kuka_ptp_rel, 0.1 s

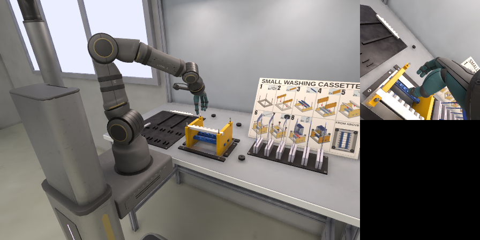R joints 71 -15 39 129 47 41 -62, 400 -108 166, -3 3 -100, 100 3 -3, 40, tips 13 13 105, 17 65 106, 4 66 106. Torso joints 516. Base. Camera -356 -546 502, 74 55 -40, 56 -82 -8

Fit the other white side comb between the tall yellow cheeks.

PTP_REL {A1 0.64, A2 2.64, A3 4.53, A4 -1.18, A5 -4.72, A6 -3.15, A7 6.21}
GRIP(39.8)
